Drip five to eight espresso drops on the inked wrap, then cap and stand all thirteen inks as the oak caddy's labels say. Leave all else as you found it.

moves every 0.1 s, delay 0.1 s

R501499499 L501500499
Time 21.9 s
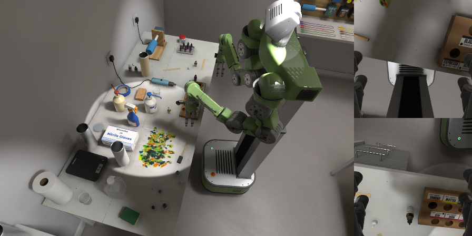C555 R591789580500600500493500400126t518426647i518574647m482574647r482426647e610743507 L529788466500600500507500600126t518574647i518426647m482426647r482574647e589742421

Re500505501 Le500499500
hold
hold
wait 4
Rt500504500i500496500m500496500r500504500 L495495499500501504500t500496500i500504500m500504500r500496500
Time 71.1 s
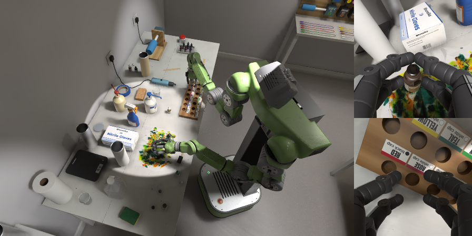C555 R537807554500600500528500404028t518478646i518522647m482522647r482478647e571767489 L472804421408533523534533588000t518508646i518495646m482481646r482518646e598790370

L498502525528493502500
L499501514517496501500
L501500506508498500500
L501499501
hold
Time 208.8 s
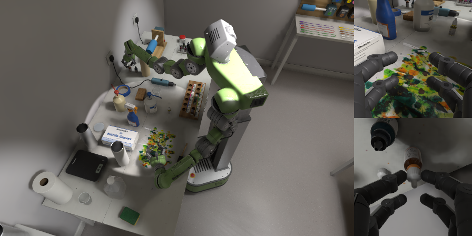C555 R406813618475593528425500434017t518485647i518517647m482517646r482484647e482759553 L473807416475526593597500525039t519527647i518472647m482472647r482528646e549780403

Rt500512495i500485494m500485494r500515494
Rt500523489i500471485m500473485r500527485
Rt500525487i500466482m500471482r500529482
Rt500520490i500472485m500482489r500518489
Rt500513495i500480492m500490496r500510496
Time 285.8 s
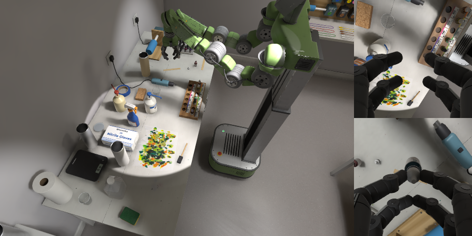C555 R510764601498600492420494440012t519487647i518515647m482506643r482493643e582717578 L498724535501600501599499512028t518522647i518478647m482478646r482522646e560687495

R511503474496447508500t500509497i498486495r500503499
R512503473497447509500i498486495m500497499
R513503472497447510500i498487495r500502499
R515502472497447511500t500508497i498488496m500499500r500502500
R517502473498448511500t500507497i498489496m500500499r500501500
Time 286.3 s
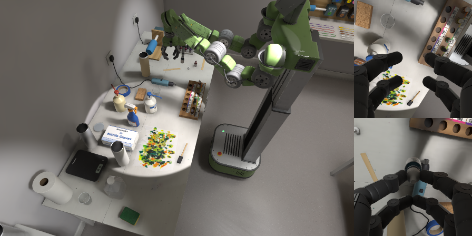C555 R516766587495598483506483402012t518487647i518515647m482506644r482493643e590720572 L498724535501600501599499512028t518522647i518478647m482478646r482522646e559687495

R519503474498448512500i498490496m500501500r500499500
R520503475498448514500t500506498i498491497m500501500r500499500
R521502476499448515500i498491497
R521503477499448516500t500507497i498489496m500499500r500501500 L503501499501500500500t500504500i500496500m500496500r500504500
R522504478499449516500i498490496 L507506498504501499500t500507500i500493500m500493500r500507500
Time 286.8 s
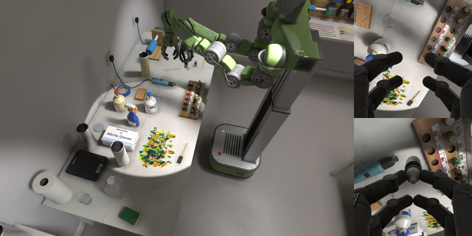C555 R525767574492596474586494449013t518486647i518515647m482507644r482492644e602722566 L498724535501600501599499512028t518522647i518478647m482478646r482522646e559687495

R522504480500449518500i498490496 L512515497508503498500
R522504481500449519500i498490496e517534495 L519527497514505497500e504515492
R522505483500450519500i498489496 L525537496519507496500
R522507484501450521500t500508497i498489496m500498499 L530544496524508497500
R521506485501450522500i498489496r500501499 L533548496526508497500
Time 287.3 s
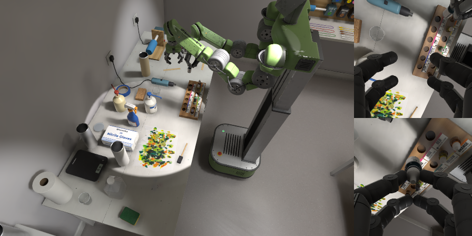C555 R536770564489593465590525536013t518486647i518515647m482507644r482492644e614732562 L505734535506598519600493505041t518529647i518472647m482471646r482529646e566697487

R520507486501451522500i498489496 L534548497526509496500
R518508488502453522500i498489496 L534549499526509497500
R514508490502458521500i498488496r500502500e509501497 L533550500527508498500e528574475
R511506492501465518500i498488495m500498499r500502499e506500498 L534550500527507498500e531573477
R507504494501477512500i498488495 L535551501527507499500
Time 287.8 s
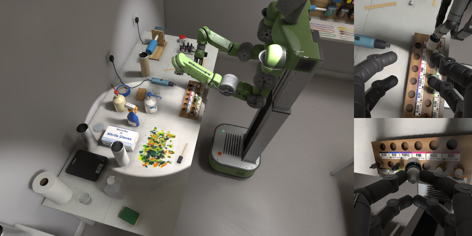C555 R545773557486589457518545587013t518486647i518515647m482506644r482492644e625734559 L522759535515579559599491486041t518529647i518471647m482471646r482529646e582729471

R504502497501488507500i498488496r500502499 L533548503525506500500
R503501498500495503500t500509497i498488496 L528542508520504500500
Ri498488495 L523534513515503500500
Ri498488495 L516525518509502500500
R500500501500500500500t500508497i498489496m500499500r500501500 L510517520504501500500
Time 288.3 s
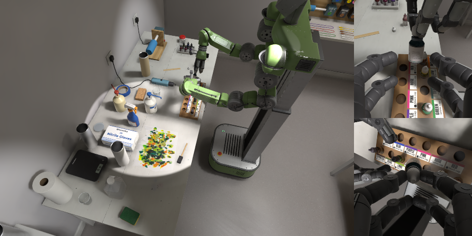C555 R547775555485588454491545589012t518487647i518515647m482506643r482493643e627734559 L538781539522550584597499475041t518529647i518471647m482471646r482529646e597750464

Rt500507497i498490496 L506510517
R501499500i498490497m500500501r500500501 L505506512t500496500i500504500m500504500r500497500
Ri498491497 L503503506t500490500i500510500m500509500r500491500
Rt500506497i498491497m500501500r500499500e495526501 L502501503t500488500i500512500m500512500r500488500
Rt500505498i498492497m500501500r500499500e495526501 Lt500487500i500513500m500512500r500488500
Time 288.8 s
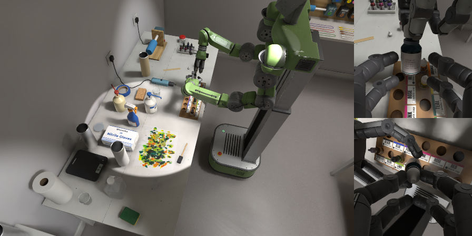C555 R547775555486588454491545589013t518487647i518515647m482507644r482492644e627734559 L541787547523547585597500474034t518525647i518475647m482474646r482526646e598752465

Ri498492497m500502500r500498500e495526502 Lt500494500i500506500m500511500r500489500
Rt500507498i498490497m500500499r500500499 L501500499t500492496i500514494m500510496r500490496
Rt500508497i498488496m500497499r500503499e495526501 Lt500480489i500531483m500523487r500477487
Rt500509496i498487495m500495498r500505498e495526501 Lt500470482i500543472m500533477r500467477
Ri498487495m500497499r500504499e495526501 Lt500469483i500543473
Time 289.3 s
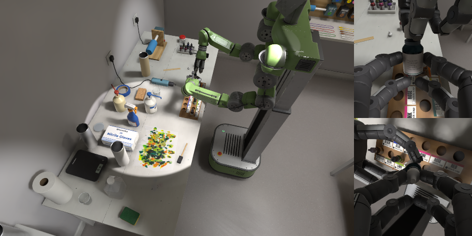C555 R547775555486588454492545589013t518486647i518515647m482507644r482491644e627734559 L541787547523547585597500474020t519518647i518482647m482493642r482507642e598753465

Rt501508497i498488496r500502500 Lt500468482i500544472m500527482r500473482
Ri498489496
Ri498489495r500501499
Ri498489496m500499500r500501499
R500500500t500507497i498490496m500501500r500500499
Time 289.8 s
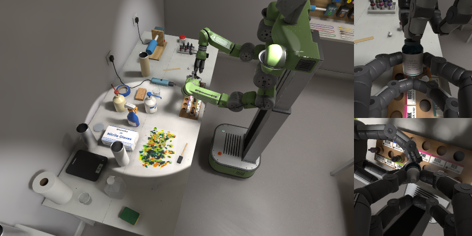C555 R547775555486588454491545589013t519486647i518515647m482506643r482493644e627734559 L541787547523547585597500474019t519517646i518482646m482495641r482505640e598753465

Ri498490497m500499500
R501499500t500508497i498490496
Rt500510496i498488495m500497498r500503499
R501499499499507497500i498487495m500496498r500504499e498508500 Le500499500
R500499497498516492500i498487495
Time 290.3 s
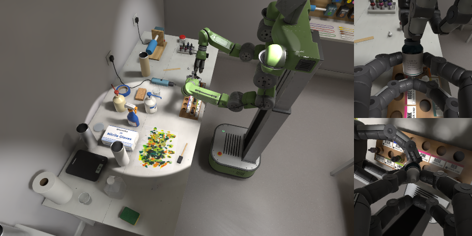C555 R547775555486588454491545589013t519486647i518515647m482506644r482492643e627734559 L541787547523547585597499474019t519517646i518482646m482495641r482505640e598753465

R500498495496529485500i498487495
R499496493495539480500i498487495m500497499
R498496493494545477500i498487495
R496496494494547476500i498487495
R495497495494548476500t500509497i498488496m500498499
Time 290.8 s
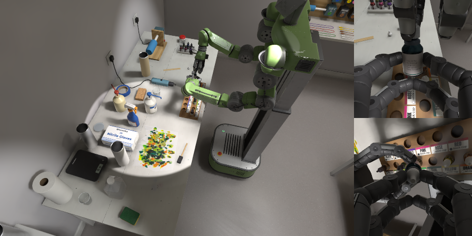C555 R546774553485588456550545574012t519487647i518515647m482506643r482493644e626738558 L541787547523547585597499474019t519517646i518482646m482495641r482505640e598752465

R494497496493548476500i498488496r500502499
R493497497493547476500i498488496
R492498499493547476500t500508497i498489496m500499500r500501500
R492499500494547476500t500507497i498490496m500500501r500499500
R493500501494548476500t500506498i498491497m500501501
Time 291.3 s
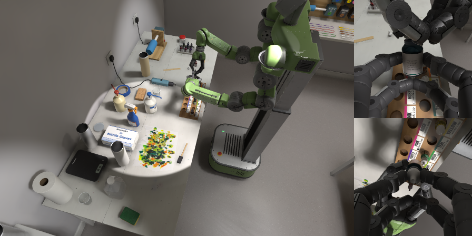C555 R542773551487589457599514500012t518487647i518515647m482506643r482493644e621741559 L541787547523547585597499474019t519517646i518482646m482495641r482505640e598752465

R494500503493547476500t500505498i498491497m500501500r500499500
R494501504493547476500i498492497m500501500r500499500
R495502505494547476500i498492498m500501500r500499501
R496502506494547476500i498492497
R498503507494547476500t501506498i498490497m500499500r500501500
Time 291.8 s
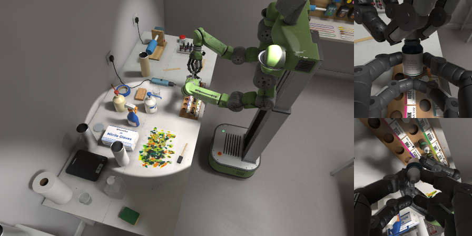C555 R539773553490589456561471426013t518487647i518516647m482508644r482491644e615744561 L541787547523547585597499474019t519517646i518482646m482495641r482505640e598752465

R500503507494547476500i498490497
R501503507494547476500i498491497
R502503507494547476500i498490496m500499499e500503503
R504503506494547476500t500515493i498478490m500488494r500513494e503501502
R506503505493547476500t500526486i498464479m500474484r500526484e505502502
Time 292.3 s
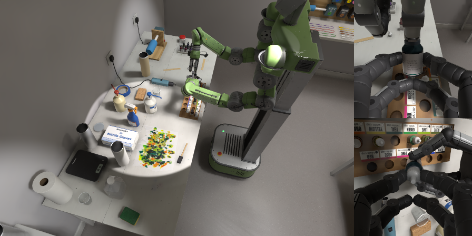C555 R538775557491589455471454416013t519487647i518515647m482507644r482492644e613747563 L541787547523547585597499474019t519517646i518482646m482495641r482505640e598752465

R507504504493547477500t500532480i499456470m500467476r500533476e506505501
R507502504494547476500i499457471m500469477e507503500
R508501502494547476500t500531481i499456470m500469477r500532477e507504500
R509501500494547476500i499456470e508504499
R509501499493547476500i499456470e509503498
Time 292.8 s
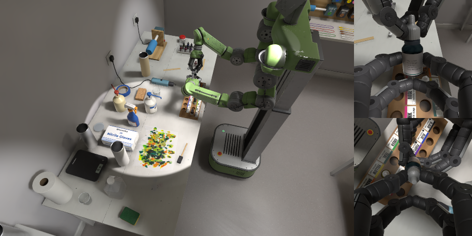C555 R541777559489587453405476478010t519489646i518515646m482504642r482494643e616748563 L541787547523547585597500474019t519517646i518482646m482495641r482505640e598752465

R509499498493547476500i499456470e507504498
R507499498495541479500i499456470e507503498
R505499497496531484500i499456470 Lt500469484i500545471
R503498498497519491500i499456470
R502500499499508496500i499456470 Lt500471485i500547469
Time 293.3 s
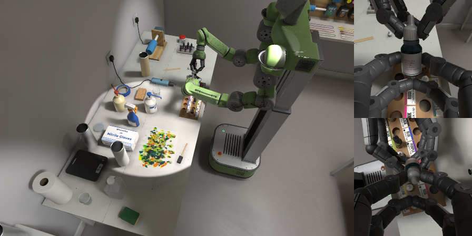C555 R545777558487587453415515550010t518489646i518515646m482504642r482494643e620750562 L541787547523547585597499474019t519515645i518480647m482495641r482505640e598752466

Ri499456470
R501499500i498456470
R501499500500501500500i498456470 L501499499501499501500t500474487i500544473m500525485r500475485
Ri498456470 Lt500488495i500522491m500512494r500488494
Ri498456470 Lt500501500i500500501m500501500r500499500
